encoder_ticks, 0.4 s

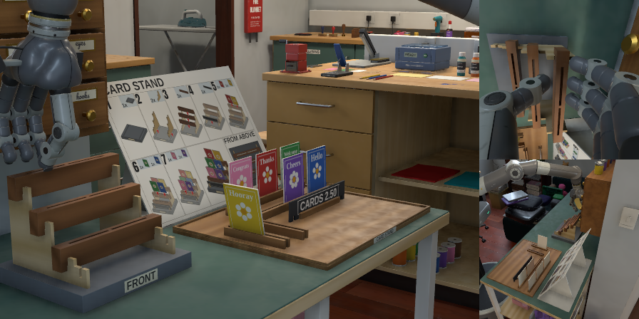R joints -19 61 0 42 -26 81 16, 815 252 205, 17 1 -98, 93 -33 16, 22, tips 0 -24 176, 30 22 178, 0 21 178, -30 21 178. Torso joints 761. Base. Camera 174 1230 448, 30 -93 -22, -95 -31 0
1827,2738,2050,2520,1747,2968,2235,22,0,-24,176,30,22,178,0,21,178,-30,21,178,761,0,0,2048

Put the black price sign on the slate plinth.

1859,2578,2062,2811,1792,2807,2279,12,0,-17,174,30,18,177,0,16,177,-30,16,177,761,0,0,2048
